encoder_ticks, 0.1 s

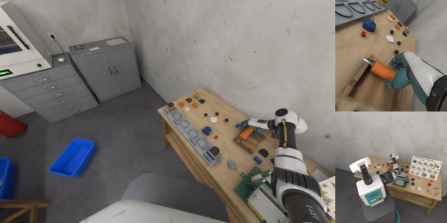R joints 35 32 60 60 -82 -64, 534 -419 52, 0 0 -100, 66 75 0, 50, tips 15 14 124, 21 79 125, 4 80 126, -13 80 121, -27 82 109. Torso joints 388. Base. Camera 77 10 687, 64 13 -76, 19 -98 -1
2448,2417,2735,2726,1116,1317,50,15,14,124,21,79,125,4,80,126,-13,80,121,-27,82,109,388,0,0,2048

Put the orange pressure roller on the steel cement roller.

2450,2409,2710,2721,1131,1297,51,15,14,124,22,80,125,4,80,126,-13,80,121,-27,82,109,388,0,0,2048
